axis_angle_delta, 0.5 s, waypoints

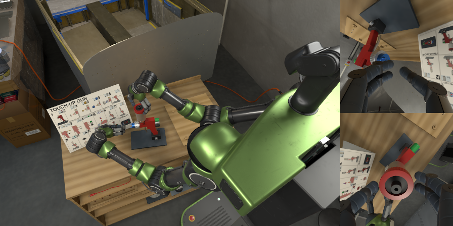R 604 226 1202, 1 0 -100, -91 -41 -1, 66, tips 0 -42 145, 12 41 147, -12 41 147. L 634 344 1075, 27 -80 -54, 86 45 -25, 11, tips 0 15 146, 12 -13 146, -12 -13 147. Base. Camera -84 457 2066, 52 -32 -79, -53 -85 -1

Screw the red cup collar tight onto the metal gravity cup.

right position: 0.0 0.0 0.0; rotation: -0.04 -0.14 0.99 0.6; gripper: 5.6; thumb: 0.0 0.5 0.1; index: 0.0 -0.5 0.0; middle: 0.0 -0.5 0.0
left position: 0.0 0.0 0.0; gripper: 1.1; thumb: 0.0 0.0 0.0; index: 0.0 -0.1 0.0; middle: 0.0 0.0 0.0
base: 0.0 0.0 0.0
